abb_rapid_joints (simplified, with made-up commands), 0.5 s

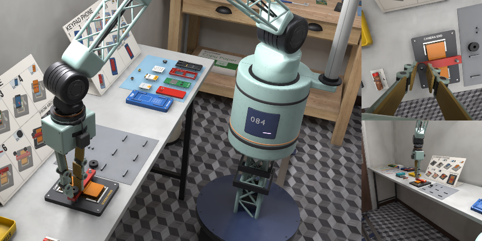R joints 28 51 81 0 48 -99, 837 -424 73, 0 0 -100, -95 31 0, 27. Torso joints 150. Camera 1781 153 1051, -79 -23 -56, -32 94 7
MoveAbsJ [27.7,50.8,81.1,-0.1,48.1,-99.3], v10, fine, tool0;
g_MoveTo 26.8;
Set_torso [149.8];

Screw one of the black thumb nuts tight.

MoveAbsJ [27.7,50.8,81.1,-0.1,48.2,-53.7], v10, fine, tool0;
g_MoveTo 21.1;
